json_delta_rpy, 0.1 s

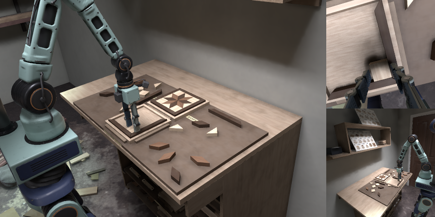R 360 -5 64, -1 -1 -100, -1 -100 1, 49. Base. Camera -132 -950 736, 49 71 -50, 78 -61 -10

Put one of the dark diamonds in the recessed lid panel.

{"arm": {"position": {"x": -1.0, "y": -0.5, "z": 2.8}, "grip": 0.42}}
